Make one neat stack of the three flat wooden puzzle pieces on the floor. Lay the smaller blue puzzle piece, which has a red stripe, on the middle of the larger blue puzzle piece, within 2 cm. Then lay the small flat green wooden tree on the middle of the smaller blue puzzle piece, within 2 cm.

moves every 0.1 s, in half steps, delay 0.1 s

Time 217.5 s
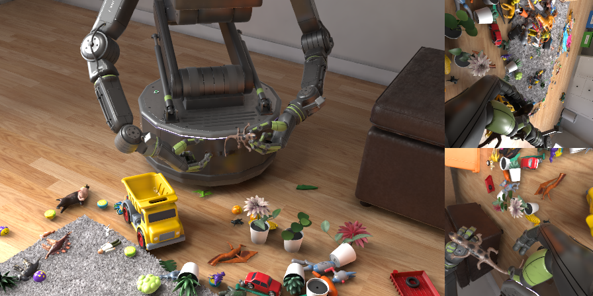C532 R496706579583490555537583458028t515526624i523568625m506568625r490540566l478539560e416648619 L529688569406488467491418556012t516468624i523442625m507441625r490457556l478459551e583658673

R557490531502498498500
R552492534502498498500
R542492530502498498500
R528494521
R512498509
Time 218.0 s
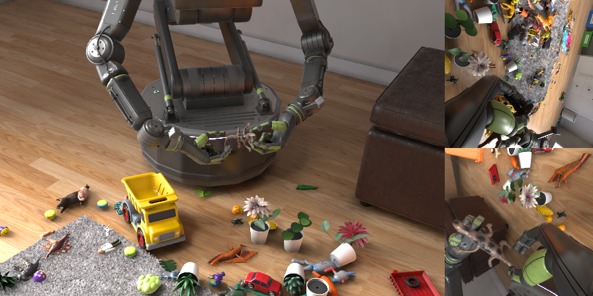C532 R509704587582488556539583460028t515526624i523568625m506568625r490540566l478539560e419650621 L529688569406488467491418556012t516468624i523442625m507441625r490457556l478459551e583658673

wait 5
R498500500 L500498500
hold
hold
L502498500
hold
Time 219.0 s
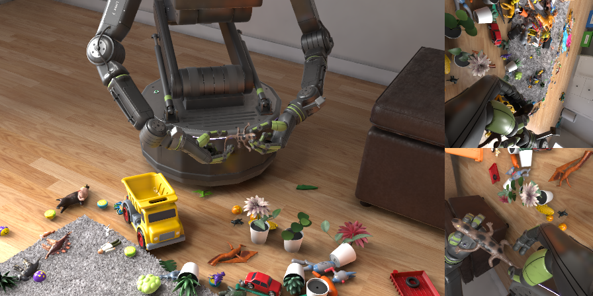C532 R509704587582488556539583460028t515526624i523568625m506568625r490540566l478539560e419651621 L529688569406488467491418556012t516468624i523442625m507441625r490457556l478459551e583658673

R502498502 L500498500
R506498510504496499500
R513498517508494500500
R516496520510494500500
R514496518510494500500
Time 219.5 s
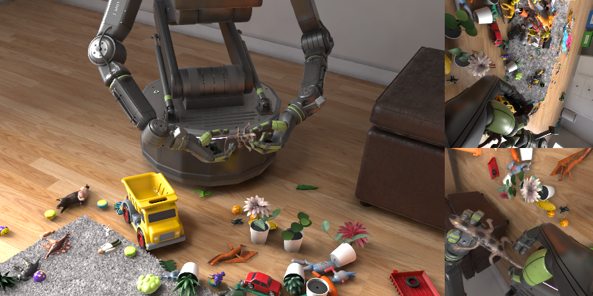C532 R511704590580485558541585466028t515526624i523568625m506568625r490540566l478539560e420651621 L529688569406488467491418556012t516468624i523442625m507441625r490457556l478459551e584658673

R510496510
hold
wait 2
Rt500505500i500496500m500495500
hold
Rt500505500i500496500m500495500
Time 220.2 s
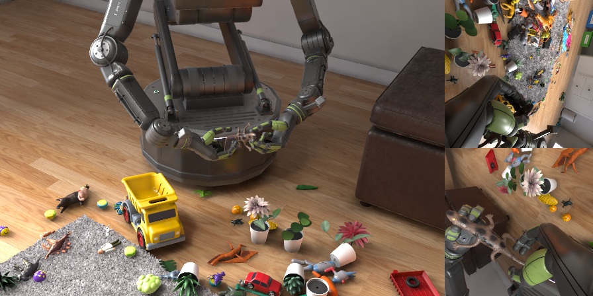C532 R512703592579483559541586469023t515528624i524566625m506566625r490540566l478539560e421651620 L529688569406488467491418556012t516468624i523442625m507441625r490457556l478459551e583658673

Rt500504500i500496500m500495500
Rt500504500i500496500m500495500
Rt500504500i500496500m500495500
Rt500504500i500496500m500495500
Rt500504500i500496500m500495500
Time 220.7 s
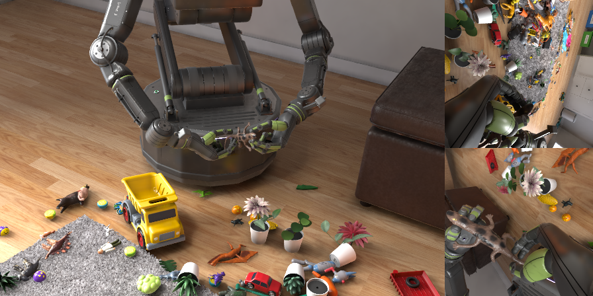C532 R512703592579483559541586469009t515535624i524560625m506558625r490540566l478539560e421651620 L529688569406488467491418556012t516468624i523442625m507441625r490457556l478459551e583658673

Rt500505500i500496500m500495500
R500500502t500500499i500496500m500500499
Rt500500499i500495500m500500499
Rt500505499i500499500m500497499
Rt501511497i499498498m500494498r500500498l501500499
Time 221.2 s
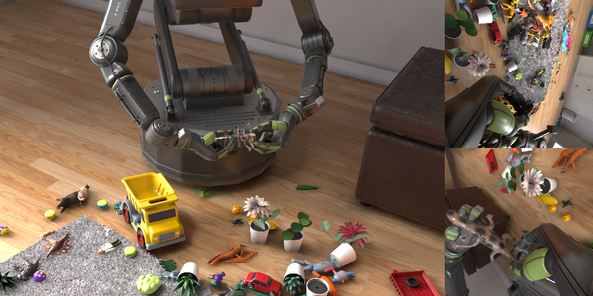C532 R512703592579483559541585469005t515535624i524555626m506556625r490540566l478539560e421651621 L529688569406488467491418556012t516468624i523442625m507441625r490457556l478459551e583658673

Rt501516495i499496497m499492497r500500497l501500497
Rt501516494i499494497m499491496r500500497
Rt501514495r500500497l501500497
Rr500500497
Rt501513496r500500497l500500498
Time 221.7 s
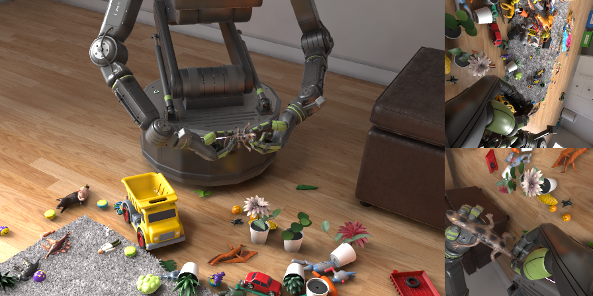C532 R512703592579483559541585469000t515543623i524554624m506551624r490540562l479539556e421651621 L529688569406488467491418556012t515468624i523442625m507440625r490457556l478459551e583658673

Rt501509497r500500497l500500498 Li498509497
Rt500505499i499498500m500498499l500500498
Rt500496501i500503501m500501501r500500506l500500505
Rt500501500i500501500m500499500r500501505l500500504
Rr499501501l500501501
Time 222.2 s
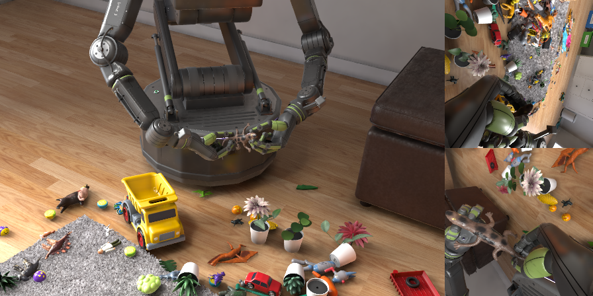C532 R512703592579483559541586469000t516542623i524555625m506551625r491540564l479539558e421651621 L529688569407488467491418556012t515468624i523442626m507440625r490457556l478459551e583658673

Rt500503499i500499500r500500497l500500498
Rm500498499r500500497l500500498
Ri499498500r500501497l500501498
Rl501501498
Rt500501500i500499500m500499500r500500499l500500499
Rt500501500i501501500m500501500r500499501l500499501
Rt500498500i501503500m500503500
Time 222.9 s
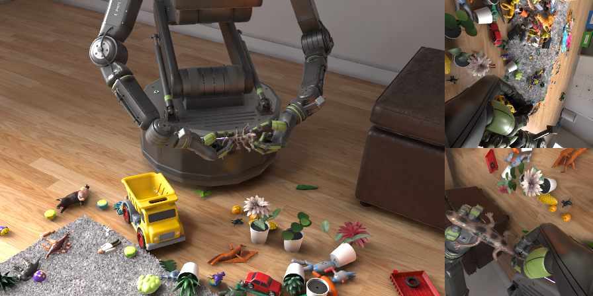C532 R512703592579483559541586469000t516542624i524555625m507551625r490541560l478540554e421651621 L529688569406488467491418556012t515468624i523442626m507440625r490457556l478459551e583658673

Rt500496500i500505500m500505500r500500501
Rt500489500i500511500m500513500r500500502l500500502
Rt500486500i500510500m500514500r500500503
Rr500501503l501499502
Rt499494501r500500502l501499502
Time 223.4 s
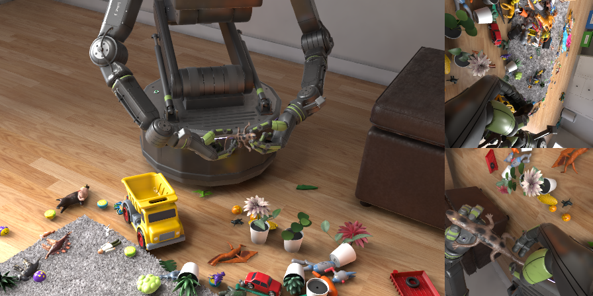C532 R512703592579483559541586469023t516528624i524567625m507567625r490540563l478539557e421651621 L529688569406488467491418556012t516468624i523441626m507440625r490457556l478459551e583658673

Rt499497501i500501501r500500502l501500502
Rr500500502
Ri500501500l500500501
Rl500500501
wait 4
R493500494
R483502486
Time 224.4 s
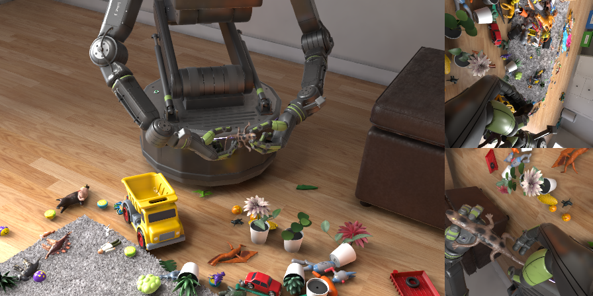C532 R512703591579483559541586469028t515525625i524569625m507568625r490541566l479539560e421651620 L529688569406488467491418556012t516468624i523441626m507440625r490457556l478459551e583658673

R474504480
R472506477 Li499510497m498511495
R472504477
R474504480
R480504487
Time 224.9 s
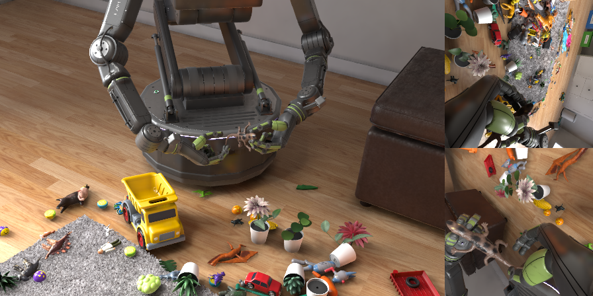C532 R504705586579483559541586469028t515525625i524569625m507568625r490541566l479539560e421650618 L529688569406488467491418556012t516468624i524441626m506441625r490457556l478459551e583658673

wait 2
R500498500
hold
Rt500499500i499502501
Rt500491501i499511502m499493496
Rt500478502i496524502m498479478
Rt500469499i495530498m499478462
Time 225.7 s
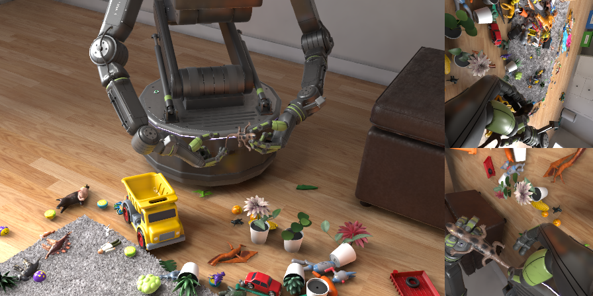C532 R503705585579483559541586469035t515520625i523577627m506563621r490541566l479539560e422650618 L529688569406488467491418556012t516468624i524441626m506441625r490457556l478459551e583658673

Rt501473497i495524496m498487463
Rm500497477
Rt500493498i496505498m501499489
Rm501499494
hold
